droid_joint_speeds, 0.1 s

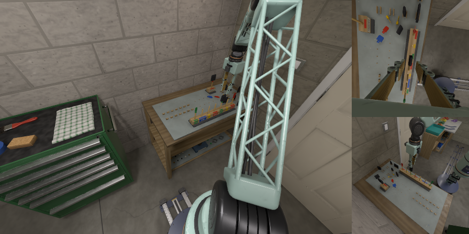R joints 44 47 82 0 51 45, 676 -628 266, 1 0 -100, -100 0 -1, 42. Torso joints 187. Base. Camera 52 171 860, 63 -34 -70, -48 -88 0

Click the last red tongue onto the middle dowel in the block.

[-0.01, 0.03, -0.04, -0.01, 0.02, 0.02, 0.76, 0.000, 0.028, 0.000, 0.00]
